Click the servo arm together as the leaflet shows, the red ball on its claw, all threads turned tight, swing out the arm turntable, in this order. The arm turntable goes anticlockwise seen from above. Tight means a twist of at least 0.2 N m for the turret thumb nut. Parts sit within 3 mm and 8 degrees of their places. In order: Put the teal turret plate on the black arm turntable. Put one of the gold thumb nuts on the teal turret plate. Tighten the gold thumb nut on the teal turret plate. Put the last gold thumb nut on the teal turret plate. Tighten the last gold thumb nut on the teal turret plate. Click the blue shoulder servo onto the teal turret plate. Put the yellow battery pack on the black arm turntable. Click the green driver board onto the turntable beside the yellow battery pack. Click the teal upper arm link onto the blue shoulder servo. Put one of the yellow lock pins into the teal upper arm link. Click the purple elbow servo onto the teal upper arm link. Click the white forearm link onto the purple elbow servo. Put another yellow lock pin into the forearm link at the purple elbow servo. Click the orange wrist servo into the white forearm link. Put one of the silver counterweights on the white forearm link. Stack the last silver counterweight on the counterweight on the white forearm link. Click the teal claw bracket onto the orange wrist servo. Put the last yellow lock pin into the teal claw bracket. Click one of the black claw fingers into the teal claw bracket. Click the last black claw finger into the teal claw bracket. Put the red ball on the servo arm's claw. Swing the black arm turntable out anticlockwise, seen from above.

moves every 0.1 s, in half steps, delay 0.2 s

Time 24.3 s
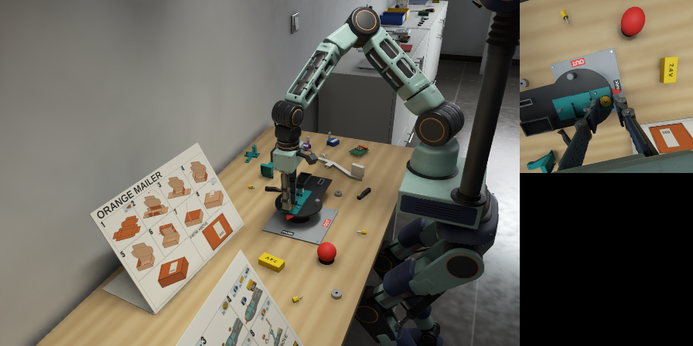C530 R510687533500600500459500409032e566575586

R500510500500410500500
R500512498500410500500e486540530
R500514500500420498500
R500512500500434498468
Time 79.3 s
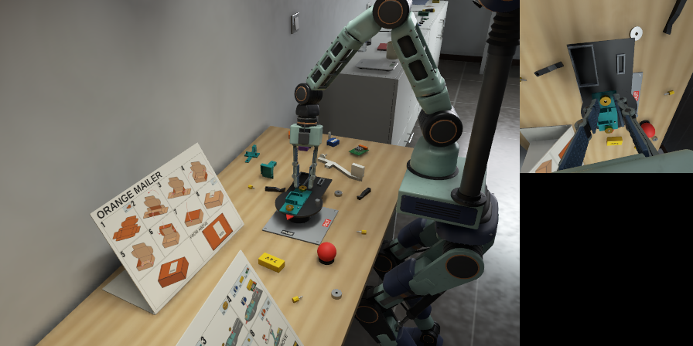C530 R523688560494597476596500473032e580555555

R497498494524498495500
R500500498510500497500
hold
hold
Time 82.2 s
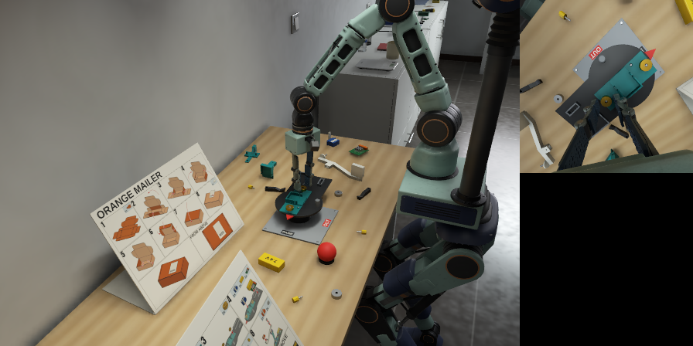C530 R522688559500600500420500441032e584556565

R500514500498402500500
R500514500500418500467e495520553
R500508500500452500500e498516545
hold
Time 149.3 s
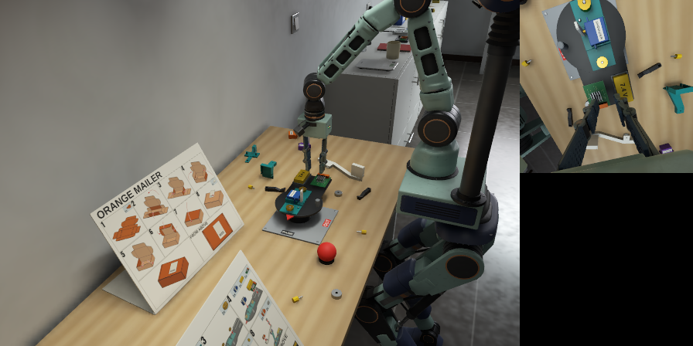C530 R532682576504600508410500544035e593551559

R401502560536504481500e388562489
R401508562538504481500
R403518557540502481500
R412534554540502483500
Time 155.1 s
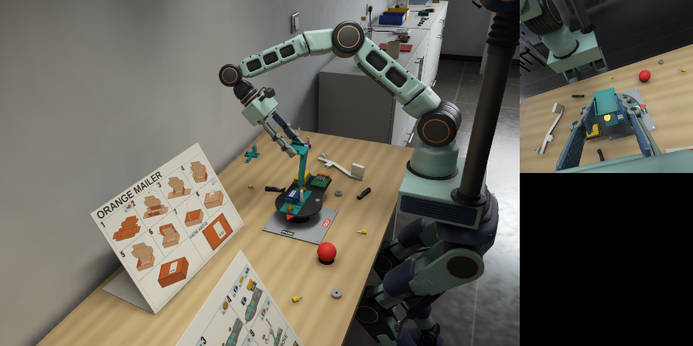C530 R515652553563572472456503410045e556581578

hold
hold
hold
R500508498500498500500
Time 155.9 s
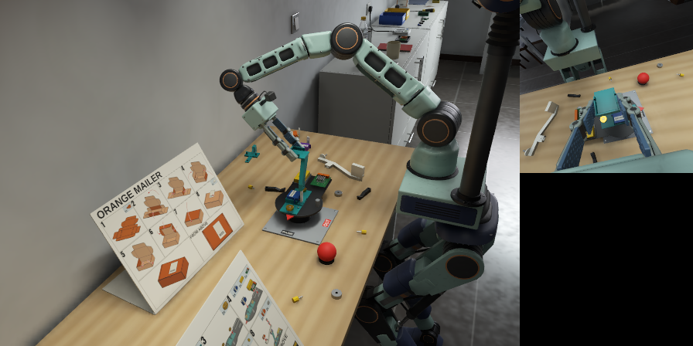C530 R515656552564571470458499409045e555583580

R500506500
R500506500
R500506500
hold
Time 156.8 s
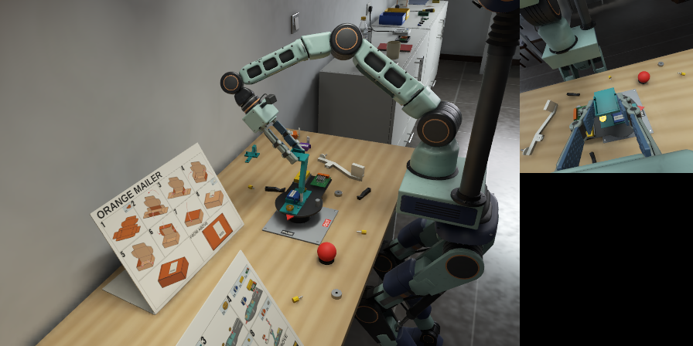C530 R515657552563571470458499409045e555583580

R500522500
R500518500
R500514500
R500518500
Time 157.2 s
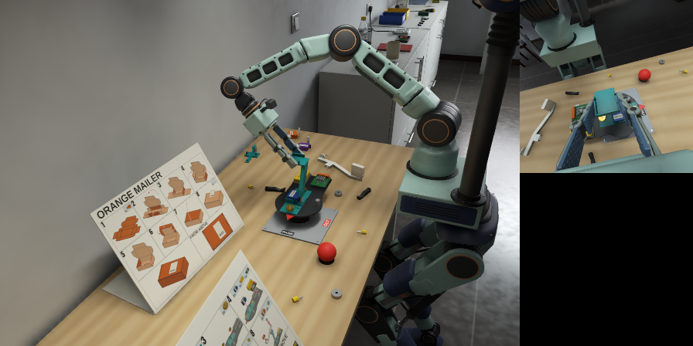C530 R515661552563571470458499409045e554584580

R500522498
R500526498
R499526496
R499524496
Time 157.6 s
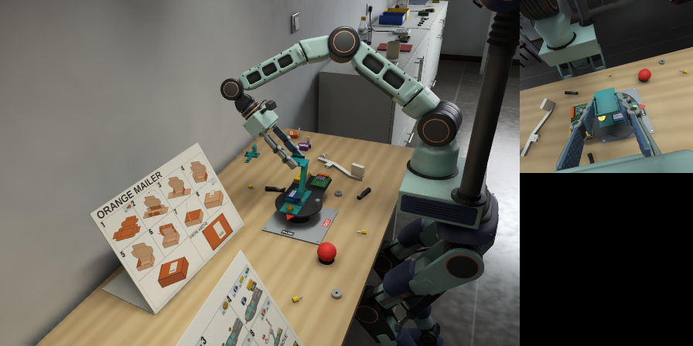C530 R515662553564571469458498409046e553586581

R499516496
R499506496
hold
R500506498
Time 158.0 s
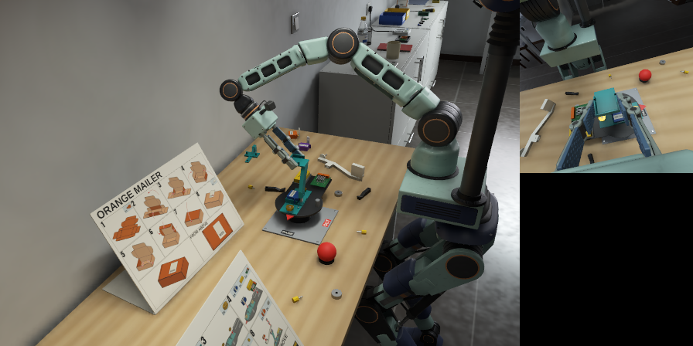C530 R515662552565570470458499409045e553586580

hold
hold
R500500498
R500496498
hold
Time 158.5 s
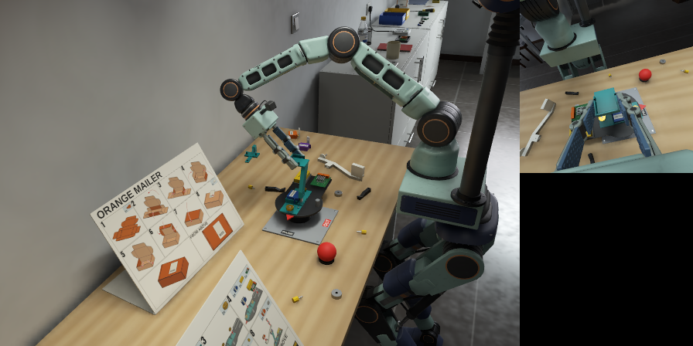C530 R515662552564571470458499409045e553585580

hold
R500498498500500500517
R500500498
hold
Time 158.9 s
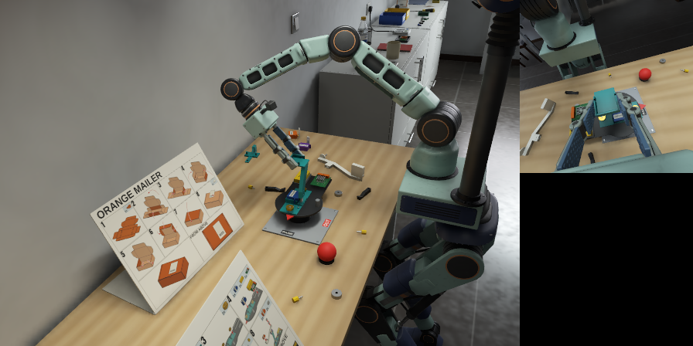C530 R515662552563571470458499409045e554585580

hold
hold
hold
hold
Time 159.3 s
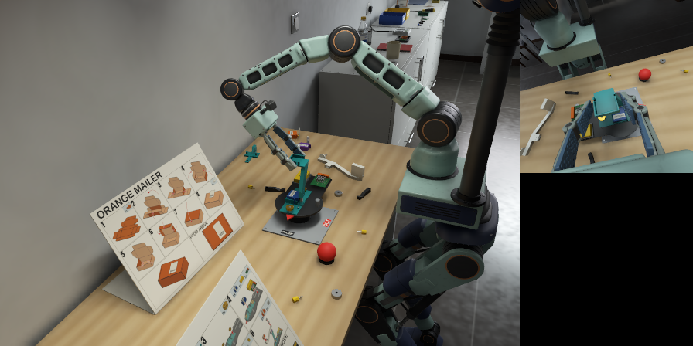C530 R515662552564571471458499409063e554585580

hold
R500476500
R498452502
R495448507500502502500
R488464514503502504500
R473496528507504509500
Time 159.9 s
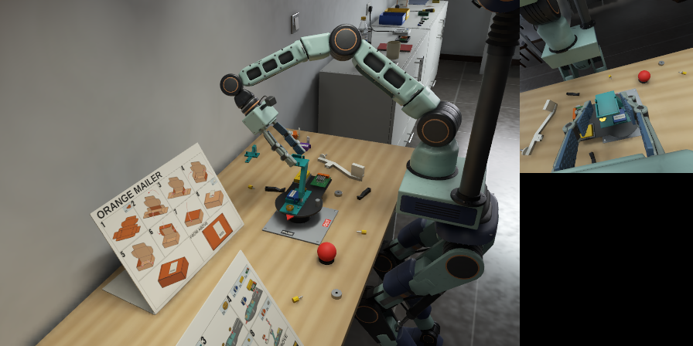C530 R515657552563571470458499409063e555583580

R459526544512506515500
R444552562515508518500
R435568571517510522466
R433574574519512524500
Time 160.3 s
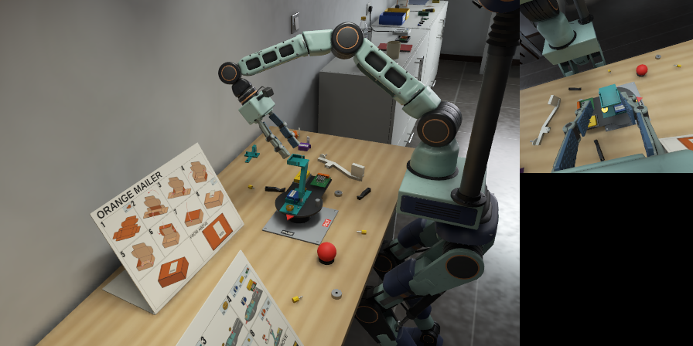C530 R510655558557577472455501411063e555583580

R431578576520512526500
R433582574518512528500
R435586573518512528500
R439586569518514528500
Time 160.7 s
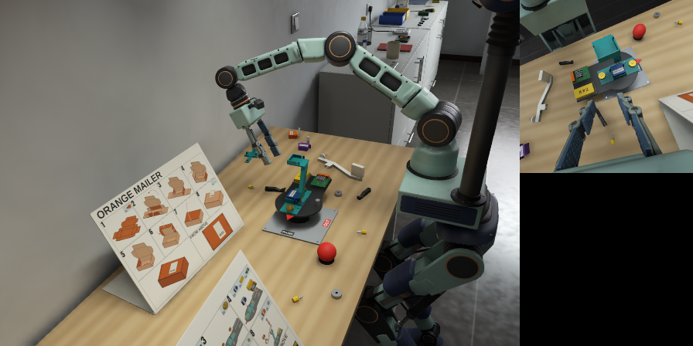C530 R495670574542588479448504415043e552590583

R438584565516514528500
R449570555513510524500
R459558544511508519500
R472540530508506513500
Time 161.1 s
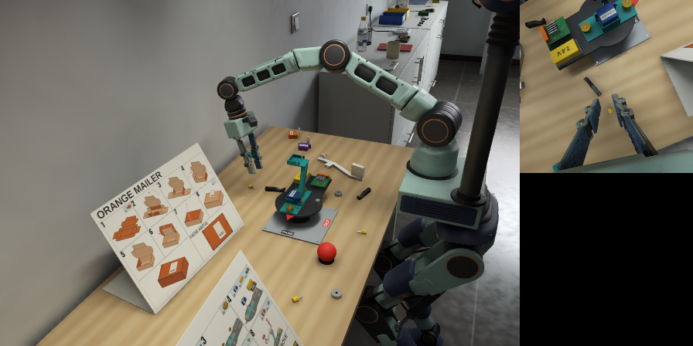C530 R481689589522597486439503421029e549596587

R482524519505504509500
R491510509
hold
hold
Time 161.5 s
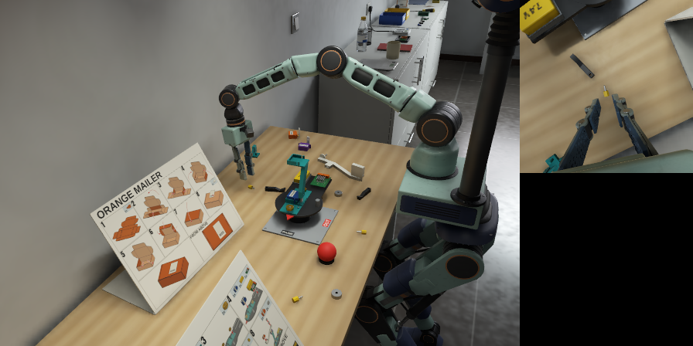C530 R475698596512599491435501424029e548600588

hold
hold
R501518496500502500500
R503536494498504502500
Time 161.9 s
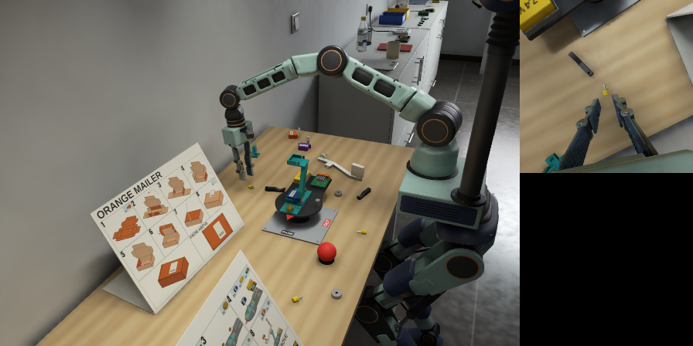C530 R475698596511599492435501424029e549600589

R505542495
R506536497
R504528497
R502520498
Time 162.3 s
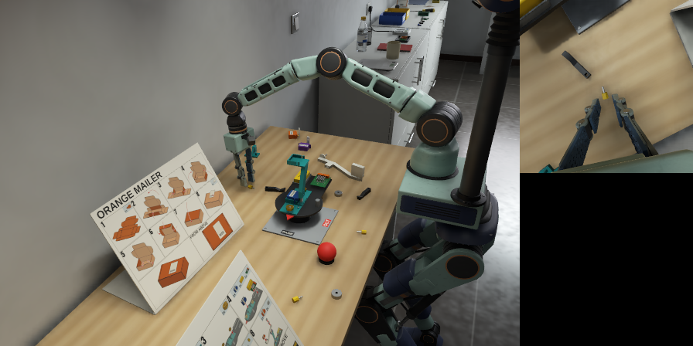C530 R475704596510599491434500425029e548602589

hold
hold
R500506500500500498490
R500506500500500498490
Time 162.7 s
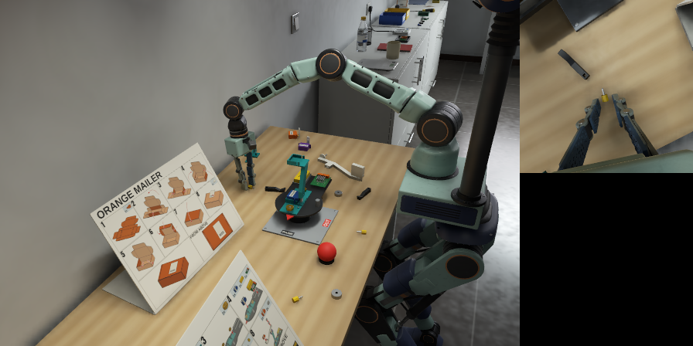C530 R476708595510599491434499425029e548603590

R502506500500500500490
R504506501500500500479
hold
hold
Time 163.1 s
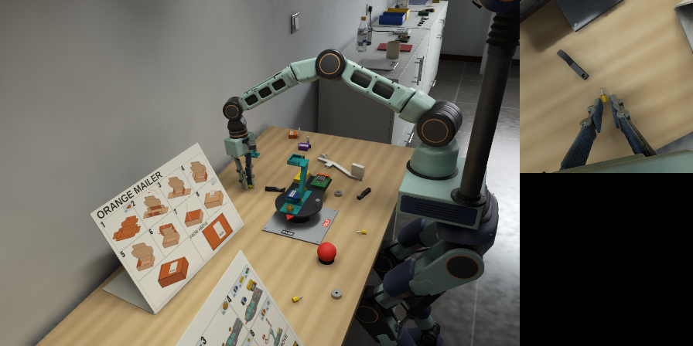C530 R475708595509599491434499425017e548603590

hold
hold
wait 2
R502480498
R505452493
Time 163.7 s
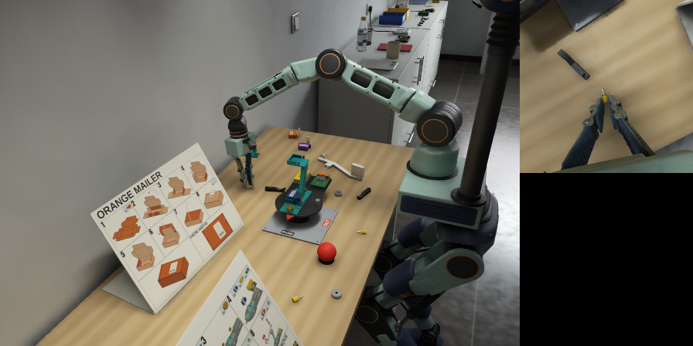C530 R476708595510599491434499425012e548603590

R520426481
R536416465
R546406453
R551398447
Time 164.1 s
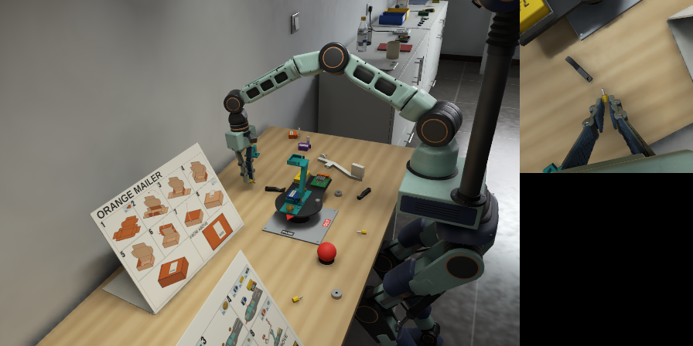C530 R478699593510599491434499425012e551596589

R553394444
R555396444499502496500
R555398444499504496500
R553406446503510496500
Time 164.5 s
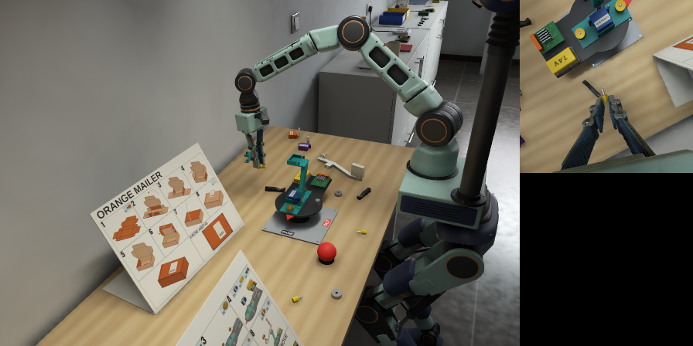C530 R487681584509599491434499425012e564576583

R555418444511530494500
R557434442521552493500
R551454447528566496500
R544470456530572498500
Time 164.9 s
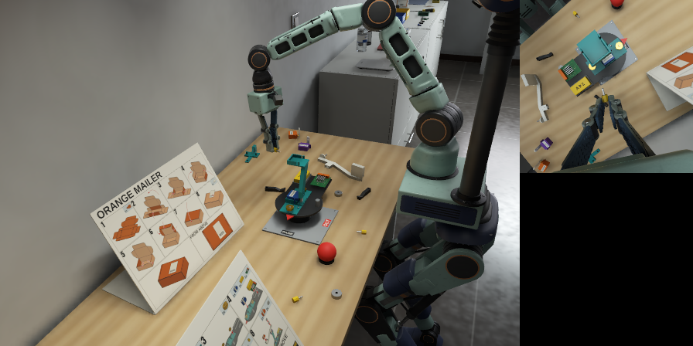C530 R501658570510599495426504433012e577561573

R539480462530572500500
R536488465531570504500
R534494467533572508500
R532496467534570512500
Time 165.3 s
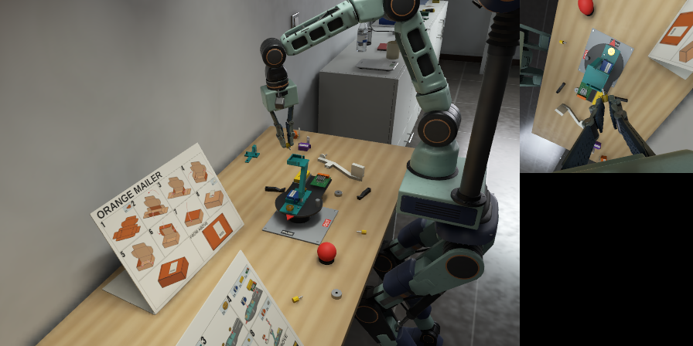C530 R511650560512599510403514481012e586554559

R530498470532570514500
R531498472533570518500
R531500472533570522500
R530500470533568524500
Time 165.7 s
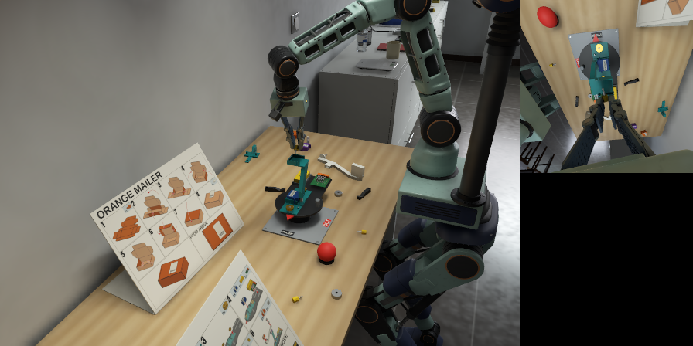C530 R518649553513595528407503535012e589552551

R530500470534566526500
R530502470534564530500
R532506469535562534500
R532510469535560536500
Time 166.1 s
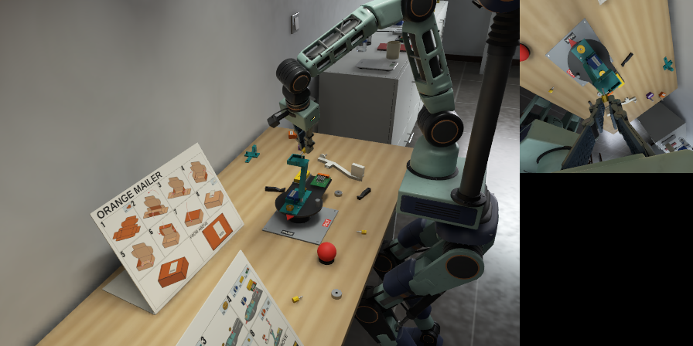C530 R525649547515589544437474574012e589551545

R534516467533560538500
R535526463534558540500
R539544462532552542500
R539564460529546538500
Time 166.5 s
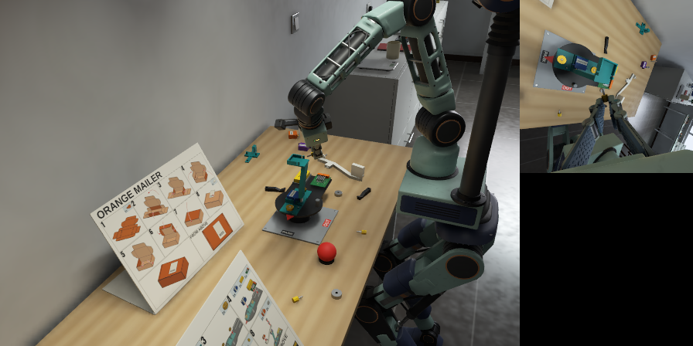C530 R532651540516580558486443581012e586553539

R536586465518530526500
R525602472508514513500
R506604485501506506500
R485596494498502502500
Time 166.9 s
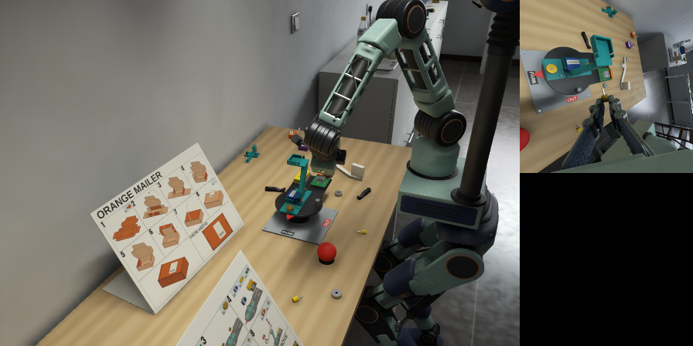C530 R540665532516570569527429565012e578559529

R459564510
R442532522
R451512523498500502500
R466504517
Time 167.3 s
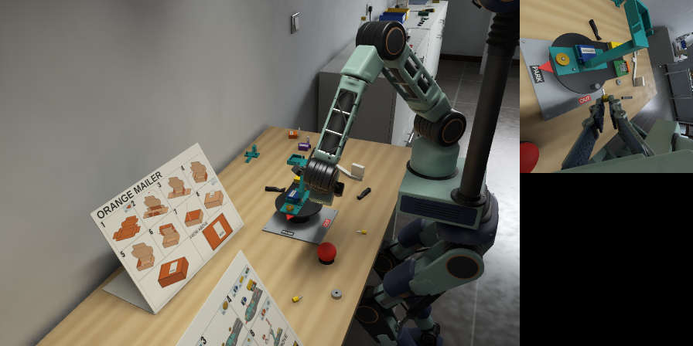C530 R537684530517569570530429563012e565569522

R485498506
hold
hold
hold
